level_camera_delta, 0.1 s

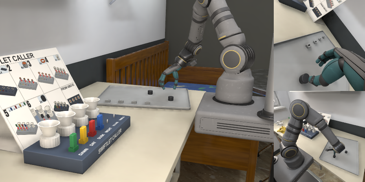R 157 324 1380, 0 100 0, -100 0 -3, 38, tips 12 14 105, 20 65 105, 6 65 105. Base. Camera 395, 0 24 97, 100 -1 0

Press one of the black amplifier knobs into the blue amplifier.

R511519507500499500501t500500500i500500500m500500500 B500500500
